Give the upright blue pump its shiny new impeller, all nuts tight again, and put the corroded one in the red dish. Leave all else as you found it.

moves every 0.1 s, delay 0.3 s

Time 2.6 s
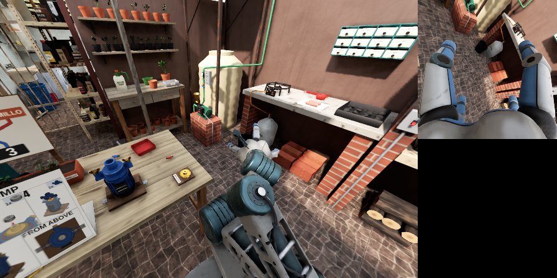C536 R549596360524546586597497475160t500407658i593500658m500593658r407500658e548601252

hold
R500498500
R500493500e500493500
R500486500e500485500
R500479500e500479500
R500475500e499476500
R500474500e498475500
R500476500e499477500
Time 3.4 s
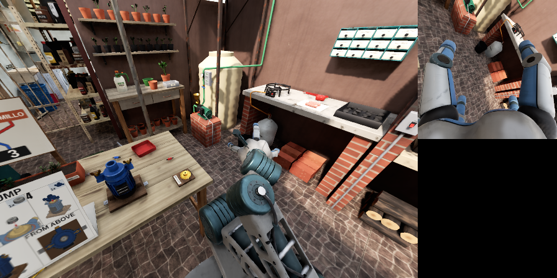C536 R549596360524546586597497475160t500407658i593500658m500593658r407500658e548601252

R500479500e500479500
R500478500e501479500
R500477500e500478500
R500479500e500479500
R500480500e501480500
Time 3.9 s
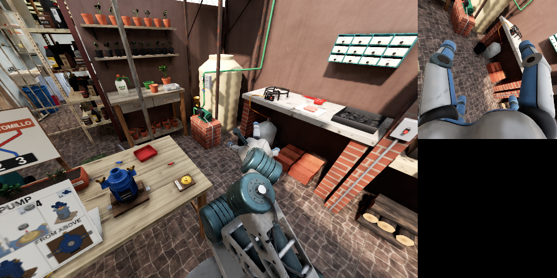C536 R549594360524546586597497475160t500407658i593500658m500593658r407500658e547601252

R500479500e501479500
R500479500e501479500
R500483500e502482500
R500490500e502488500
Re501496499
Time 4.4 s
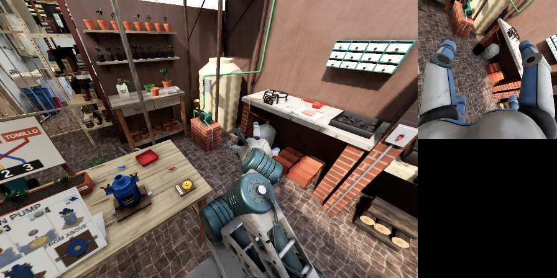C536 R549595360524546586597497475160t500407658i593500658m500593658r407500658e548601252

hold
hold
hold
hold
B502500504
B506500513
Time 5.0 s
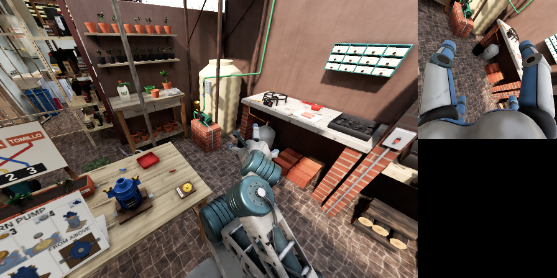C536 R549596360524546586597497475160t500407658i593500658m500593658r407500658e548601252

R500500501 B511500525
R499500501 B515501537
B519501547
B523501554
B527501560
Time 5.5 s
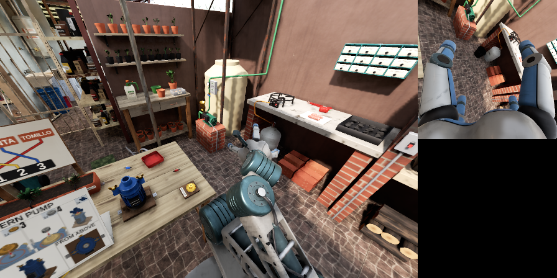C536 R549596360524546586597497475160t500407658i593500658m500593658r407500658e549601251

R499500501 B529502567
B531502573
B533502575
B533502576
B533503576
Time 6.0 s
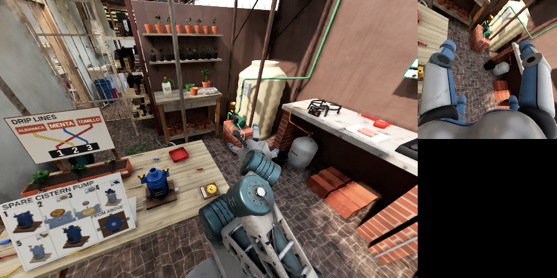C536 R548596360524546586597497475160t500407658i593500658m500593658r407500658e549601250

B532502574
B531502569
B529502565
B526502560
B522501551
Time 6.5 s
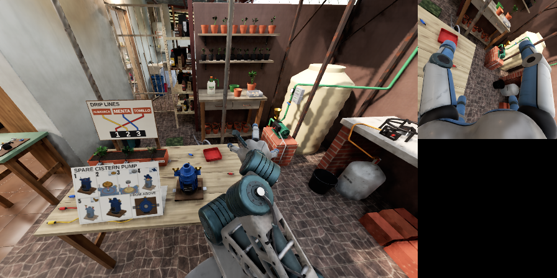C536 R548596360524546586597497475160t500407658i593500658m500593658r407500658e549601250

B518501541
B514501532
R501500499 B510501522
B505501511
R502500500
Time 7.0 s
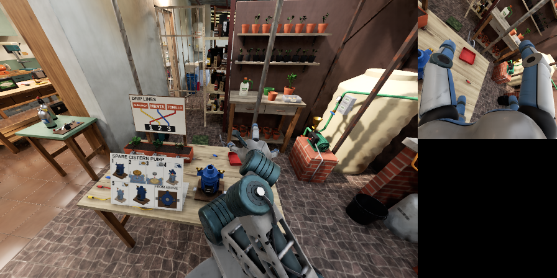C536 R548596360524546586597497475160t500407658i593500658m500593658r407500658e548600251

hold
hold
hold
hold
R499501500499499500500
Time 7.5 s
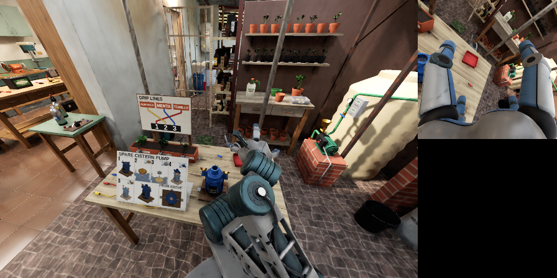C536 R549596360524546586597497475160t500407658i593500658m500593658r407500658e548601252

R493505503495495498500
R486509505491492496500
R483512507489490495500
R482512507488489494500
R482512507488488495500
R482512507488488495500
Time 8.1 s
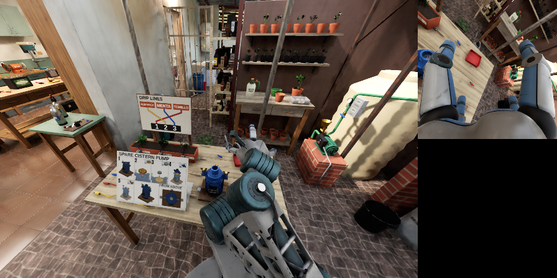C536 R546599361520551584598492481160t500407658i593500658m500593658r407500658e549598254

R482512507488489495500
R482513507488489495500
R482513507488489495500
R483512507488489495500
R483513507488489495500
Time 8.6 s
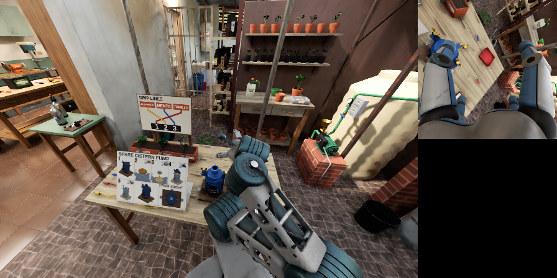C536 R536606364509567574598481505160t500407658i593500658m500593658r407500658e553588262

R483513507488489495500
R483513507489488495500
R483514506489488496500
R485515505489489496500
R488514505490490496500
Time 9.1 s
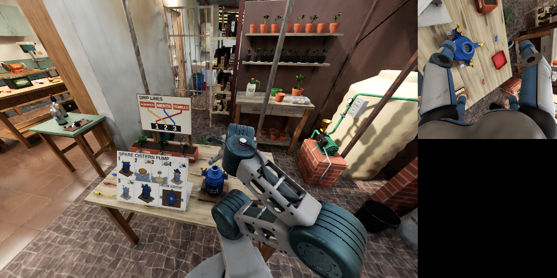C536 R526613368504582558592475530160t500407658i593500658m500593658r407500658e555575274

R492509503494494498500
R497503501498498500500
hold
hold
R503505502496500500500t500506500i494500500m500494500r506500500
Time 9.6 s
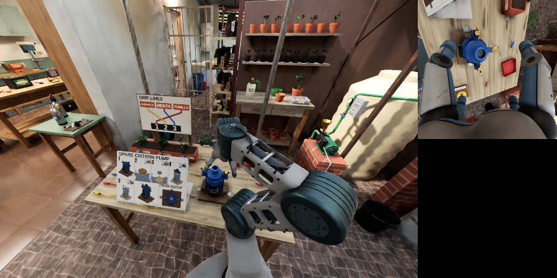C536 R519621370502591542583475550160t500407658i593500658m500593658r407500658e553565282

R507510505491500500500t500512500i488500500m500488500r512500500
R509512507489499500500t500512500
R508512506489499501500t500511499i489500499m500489499r511500499
R508512505489500501500t500511500i489500500m500489500r511500500
R508513506489500501500t500511500i489500500m500489500r511500500
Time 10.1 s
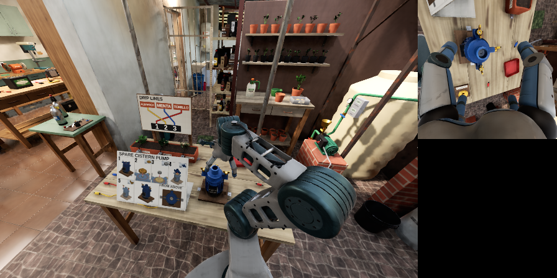C536 R520623371501593536583479551157t500413658i588500658m500588658r412500658e551563285

R507514506489500500500t500512500i488500500m500488500r512500500
R507514505489500500500t500512500i489500500m500489500r511500500
R506514505489500501500t500512500i489500500m500489500r511500500
R505515505490500501500t500512500i489500500m500489500r511500500
R504515503493499500500t500512500i489500500m500489500r511500500
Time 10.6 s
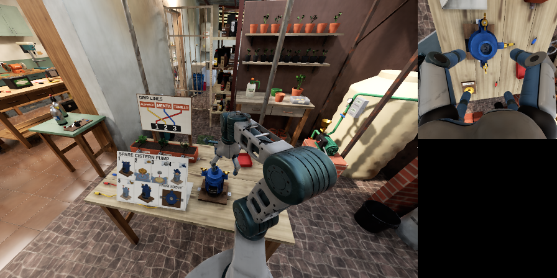C536 R524630374501599516583490555122t500431658i571500658m500571658r429500658e546558295

R502513502496499500500t500512500i488500500m500488500r512500500
R501507500498500500500t500512500i488500500m500488500r512500500
Rt500512500i488500500m500488500r512500500
Rt500512500i488500500m500488500r512500500
R500500500t500511500i487500500m500487500r513500500
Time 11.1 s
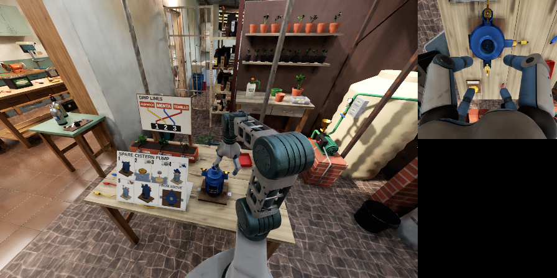C536 R527638375500600500582500557087t500449658i555500658m500555658r445500658e543556307

Rt500506500i487500500m500487500r513500500
Rt500504500i494500500m500494500r506500500
Rt500501500
R500500501t500505499i493500498m500493498r507500498
Rt500501500i498500500m500498500r502500500
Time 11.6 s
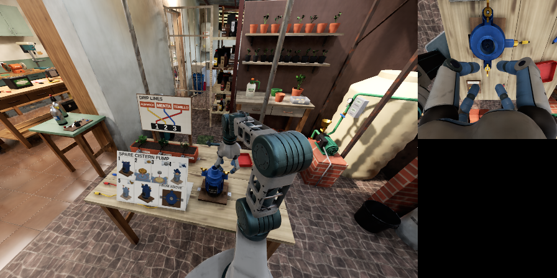C536 R527638375500600500583500556053t500466658i538500658m500538658r462500658e543556307

Ri498500500m500498500r502500500
Rt500498500
hold
R500503500
R500509500
R500514500
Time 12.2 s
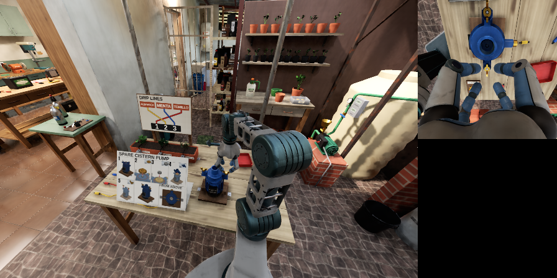C536 R527638376500600500583500556045t500468657i532500658m500532658r468500658e543556307

R500516500
R500516500
R500514500
R502510496
R506504491
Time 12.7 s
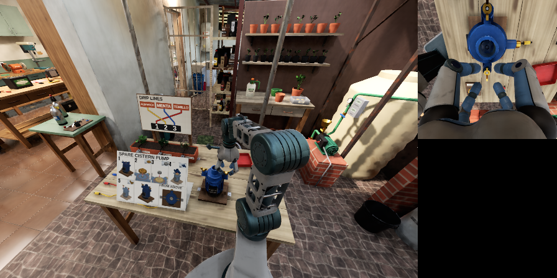C536 R527644375500600500583500556046t500468657i532500658m500532658r468500658e543556309

R506501487
R499500487
R495500488
R496500487
R501499486i498500499e508500489
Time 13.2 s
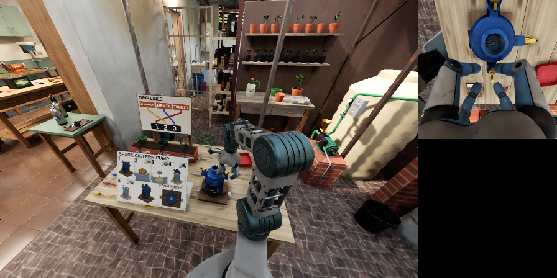C536 R528648372500600500583500556046t500468657i533500658m500532658r468500658e543556307

R506499487
R510500491i495500498
R512500495i493500498
R515500499i491500498
R517500504i491500498
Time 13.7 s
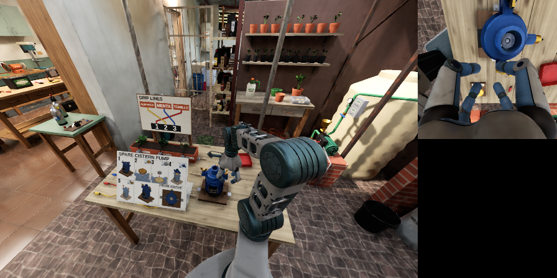C536 R529648365500600500583500556046t500467657i538500659m500532658r468500658e546557301

R516501510i492500498
R511501513i494500498
R506500514
R500500515i502500501
R493500514i505500502
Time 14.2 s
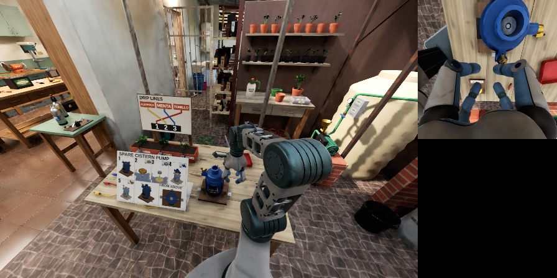C536 R535648366500600500582500557046t500467657i528500656m500532658r468500658e548557300

R489500510i508500503
R487500506i510500504
R486500502i512500504
R486501497i513500504
R488501492i511500503
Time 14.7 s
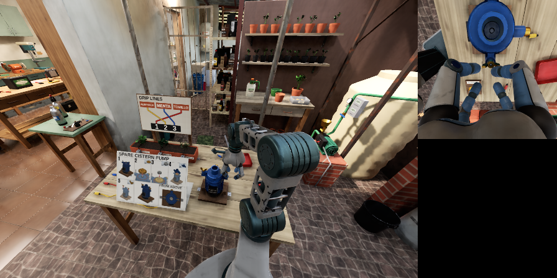C536 R533648372500600500583500556046t500467657i524500654m500532658r468500658e546556306

R491500488i508500502
R496500486i504500501
R501500486i499500500
R505500487i496500499
R509500490i494500498
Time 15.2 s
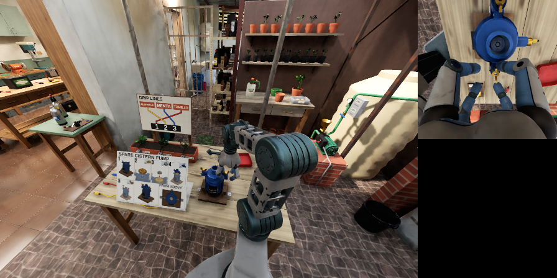C536 R527648369500600500583500556046t500467657i539500659m500532658r468500658e544556305

R512500493i492500498
R514500498i490500497
R516500503i487500497
R517500509i487500497
R517500515i487500497
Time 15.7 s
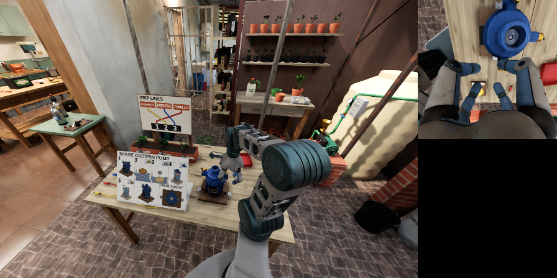C536 R531648365500600500582500557046t500467657i542500660m500532658r468500658e547557299

R516501519i488500497
R508501518
R496500514i501500500
R489500511i505500502
R486500507i508500503
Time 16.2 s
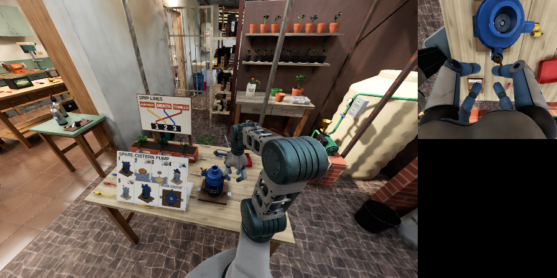C536 R535648369500600499582501558046t500467657i524500655m500532658r468500658e547556302

R484500502i510500504
R485500497i512500504
R485501492i514500504
R489501492i513500504
Ri513500503
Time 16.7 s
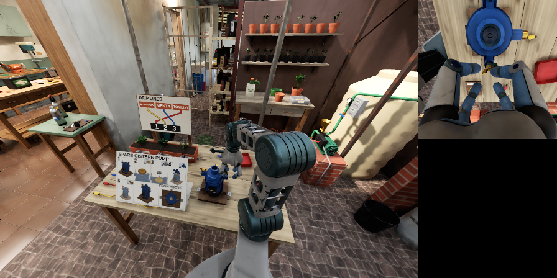C536 R530647373500600500583500556046t500467657i525500655m500532658r468500658e544556307

hold
Ri498500499
Ri495500499
R501500497i494500499
R501500491
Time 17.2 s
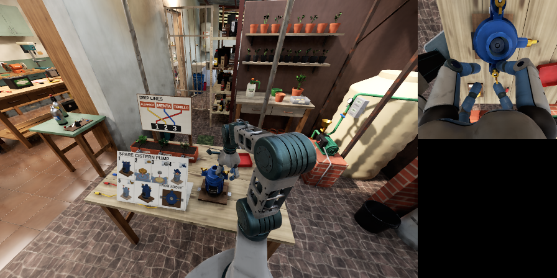C536 R527648371500600500583500556046t500467657i539500659m500532658r468500658e544556305

R502499487
R504500487i495500499
R508500489
R511500492i493500498
R514500496i491500497
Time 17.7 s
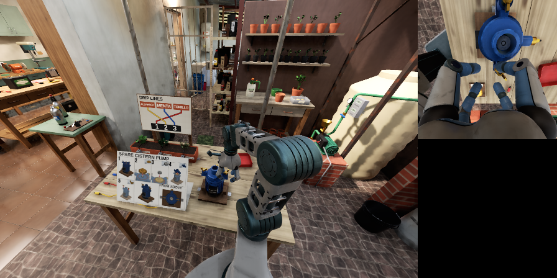C536 R528647367500600500583500556046t500467657i537500659m500532658r468500658e545556302

R515500502i491500497
R516500508i491500497
R513501512i494500499
R507500514
R501500515i502500501e501500514
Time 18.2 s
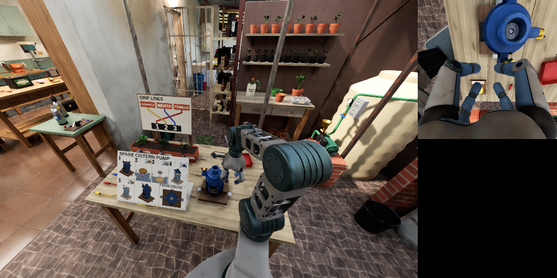C536 R533647365500600500582500557046t500467657i532500657m500532658r468500658e547557299

R496500514i505500502
R492501511i508500503
R487501507i510500503
R486500503i512500504
R486500499i513500504
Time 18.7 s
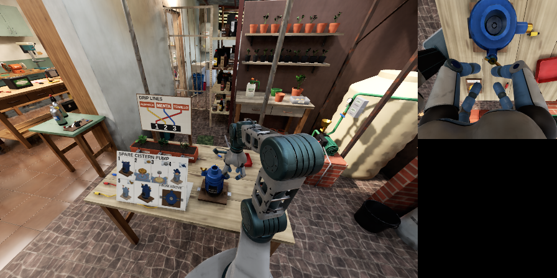C536 R534647372500600500583500556046t500467657i524500655m500532658r468500658e547556305

R487500494i511500503
R489501490i509500502
R493500487
R498500486i501500500
R503500487i498500500
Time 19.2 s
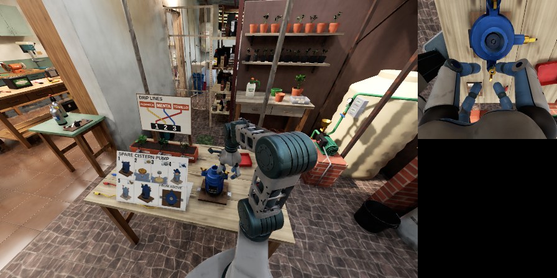C536 R528647371500600500583500556046t500467657i536500658m500532658r468500658e545556306

R508500489i495500499
R511500492i493500499
R514500496i490500498
R516500500i489500497
R517501506i487500497
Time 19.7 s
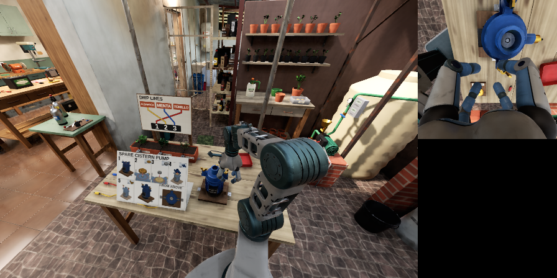C536 R529647365500600500583500556046t500467657i542500660m500532658r468500658e547557300

R518501512i486500496
R517501517i487500497
R516501521i488500496
R514501524i489500497
R512500525
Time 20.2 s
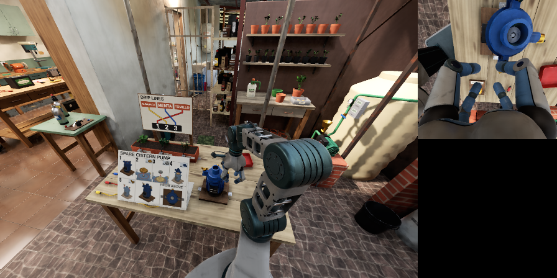C536 R533647366499600499578502562046t500467657i536500658m500532658r468500658e549556301

R509499523
R506499521i501500500
R504498517i506500502
R502497511504509499500i511500503
R500497506i515500505
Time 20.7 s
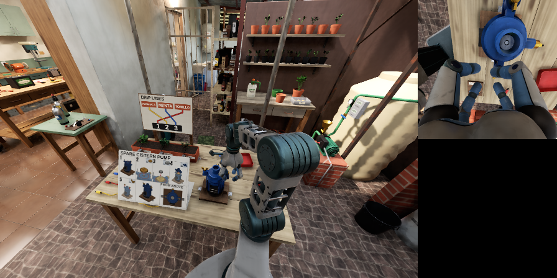C536 R530647370499600496578503563046t500467657i520500654m500532658r468500658e547556307

R500497500i518500505
R501497496i521500506
R502499492i520500505
R501501494i515500503
R496502502500500500500
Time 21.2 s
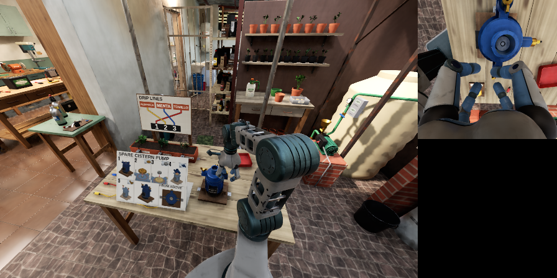C536 R528647368500600499582501557046t500467657i525500655m500532658r468500658e545556304

R492502510i499500500
R493502516i493500499
R497501518i491500499
R502502518i493500499
R504503514i496500499
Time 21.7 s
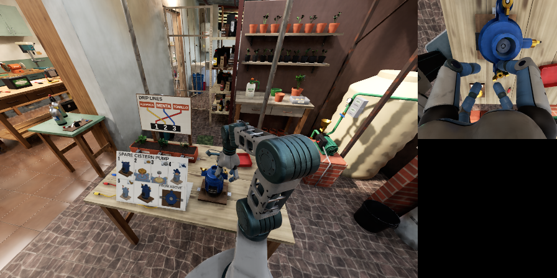C536 R526647369500600500582500557046t500467657i540500659m500532658r468500658e545556303

R504502507
hold
R500499499
hold
Rt500504500i495500500m500495500r505500500
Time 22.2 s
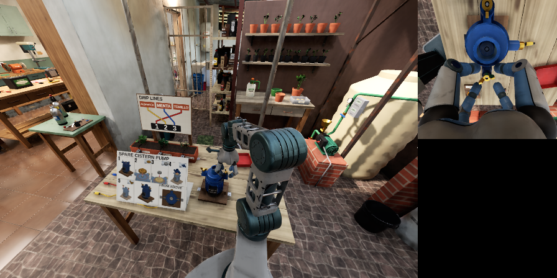C536 R527648376500600499582500557046t500467657i532500657m500532658r468500658e542556311

hold
Rt500504500m500495500r505500500
Rt500504500i495500500m500495500r505500500
Rt500504500i495500500m500495500r505500500
Rt500504500m500495500r505500500
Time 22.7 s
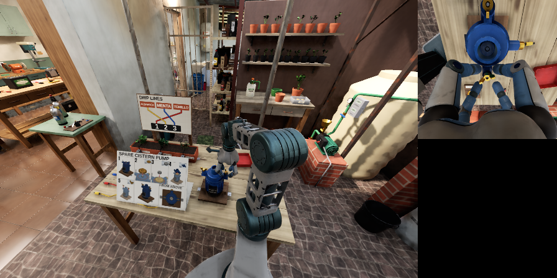C536 R527648375500600500582500557039t500471657i528500657m500529658r471500658e543556310

Rt500504500i495500500m500495500r506500500
Rt500504500i501500500m500495500r501500500
Rt500504500i501500500m500495500r500500499
Rt500505500m500495500
Rt500505500m500495500
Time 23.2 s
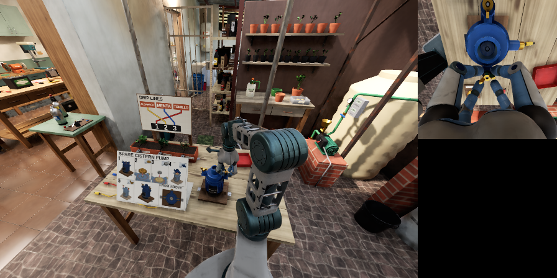C536 R527648375500600500582500557027t500476657i524500658m500522658r476500658e543556310

Rt500505501m500494500
Rt500505500m500494500
Rt500505500m500494500
Rt500503499i495500499m500496498r504500499
Rt500505496i490500496m500491494r509500496
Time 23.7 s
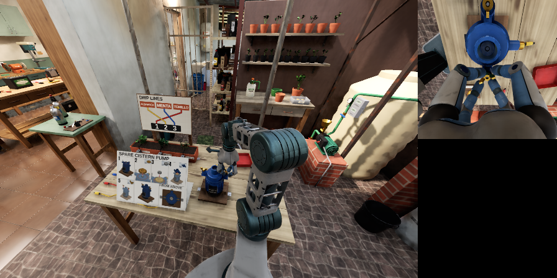C536 R527648375500600500582500557013t500483658i526500658m500515658r475500658e543556310

Rt500509495i485500494m500486491r514500494
Rt500509495m500485492r514500494
Rt500508496i490500495m500488493r509500496
Rt500506497i496500498m500490495r501500500
Rt500507497
Rm500489494
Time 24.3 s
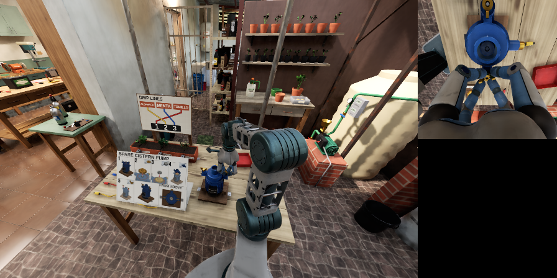C536 R527648375500600500582500557009t500485657i521500656m500513657r482500655e543556310

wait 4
R500499499
hold
hold
R500490500
R500480499t500507496m500487493
R501474497t500508496i495500498m500487493r503500499
R502477495i492500496m500494497r508500496
R505485488t500504498i492500496m500494497r508500496e508500485
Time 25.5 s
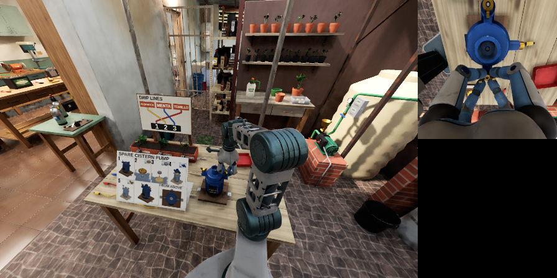C536 R527647375500600499582500557009t500486657i520500656m500513657r481500656e543556310

R508494480t500499503i502500503m500503504r499500503e511500480
R507499484r498500503
Rt500500502i502500503m500501503r499500503
Rt500504500i498500501m500498501r503500501
Rt500505500i496500500r504500500
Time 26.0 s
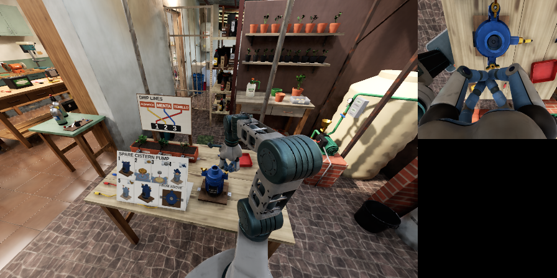C536 R529638370500600500582500557000t500490655i515500654m500506654r485500655e546556302

Ri496500500r505500500
R499501502500498500500t500489500i504500500m500512500r496500500 B500500500
R497503507500492500500t500481500i514500500m500521499r486500499
R495505512500487500500r486500499
R494507515500484500500t500487500
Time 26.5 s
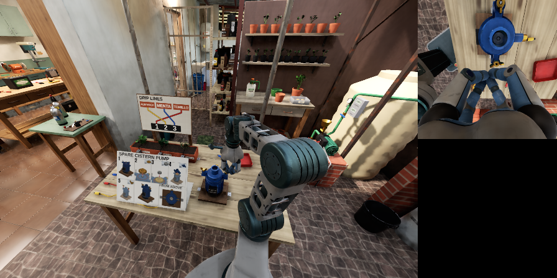C536 R529638369500600500582500557000t500492658i516500658m500508658r485500658e546557301

R495511513500484500500t500494499m500506500
R497515508501489500500
R499517503501495500500
R500516500
R500513500
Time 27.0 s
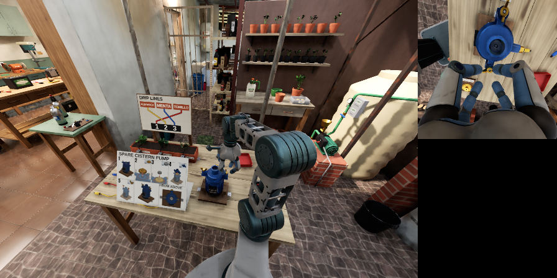C536 R527641374500600499567500574038t500471658i529500658m500529657r471500657e545556308

R500507500
hold
hold
Rt500502500i497500500m500498500r502500500
Rt500504500i495500500m500495500r505500500
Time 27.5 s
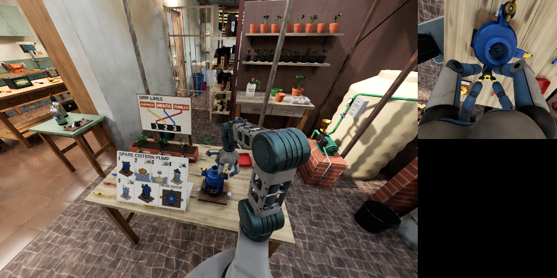C536 R527649375500600500564500577040t500470657i530500658m500529657r471500657e544557310

Rt500504500i495500500
Rt500504500i495500500m500495500r505500500
Rt500504500i495500500m500495500r505500500
Rt500504500i495500500m500495500r505500500
Rt500504500i495500500m500495500r505500500
Rt500504500i495500500m500495500r505500500
